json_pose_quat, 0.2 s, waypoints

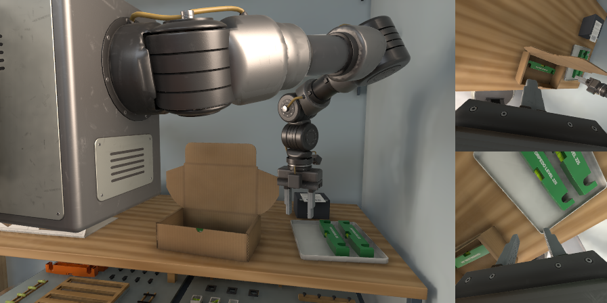R 533 -370 116, 6 -2 -100, -28 -96 0, 50. L 511 85 280, 19 -40 -89, 7 -90 42, 0. Base. Camera -276 -411 365, 95 29 -10, 29 -96 0
{"right": {"position": [0.533, -0.370, 0.116], "rotation": [0.004, 0.989, -0.143, 0.031], "gripper": 0.050}, "left": {"position": [0.511, 0.085, 0.280], "rotation": [0.213, 0.972, 0.057, 0.086], "gripper": 0.000}, "base": [0.000, 0.000, 0.000]}

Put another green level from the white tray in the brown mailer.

{"right": {"position": [0.582, -0.388, 0.102], "rotation": [0.004, 0.999, -0.037, 0.035]}, "left": {"position": [0.512, 0.086, 0.279], "rotation": [0.213, 0.972, 0.057, 0.085]}, "base": [0.000, 0.000, -0.001]}
